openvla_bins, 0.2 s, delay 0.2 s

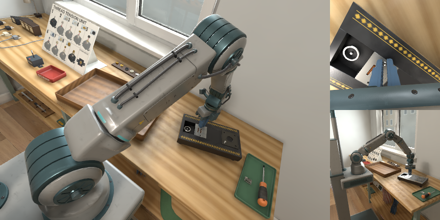R 185 73 842, -17 70 69, 87 -22 45, 7. Base. Camera 662, 18 -70 -69

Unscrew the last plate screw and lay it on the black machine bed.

128 128 128 144 71 73 0 128 128 128
